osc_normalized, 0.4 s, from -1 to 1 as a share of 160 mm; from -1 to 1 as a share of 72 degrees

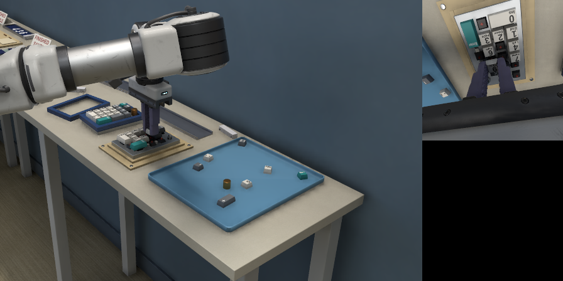R 642 253 56, 0 0 -100, -22 97 0, 17. Base. Camera 225 -798 593, 43 78 -45, 88 -47 3

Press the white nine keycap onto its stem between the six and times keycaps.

[-0.005, -0.006, -0.014, -0.003, 0.006, 0.000, 0.76, 0.000, 0.000, 0.000]
